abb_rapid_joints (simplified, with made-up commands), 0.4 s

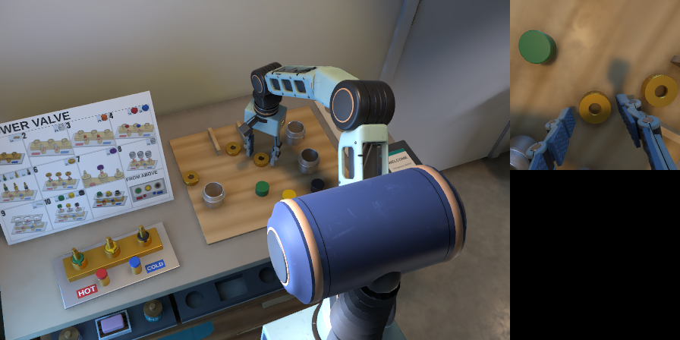R joints 22 42 25 89 -21 53 -122, 580 -45 45, 0 0 -100, 74 67 0, 59. Torso joints 348. Base. Camera -262 390 1193, 55 -27 -79, -39 -92 5
MoveAbsJ [22.0,42.5,25.5,88.8,-21.2,53.5,-122.1], v10, fine, tool0;
g_MoveTo 59.5;
Set_torso [347.6];
Set_base [0.0,0.0,0.0];

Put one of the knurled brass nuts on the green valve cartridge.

MoveAbsJ [21.8,43.4,25.1,89.2,-21.7,52.2,-121.8], v30, fine, tool0;
Set_base [-0.1,-0.1,0.0];
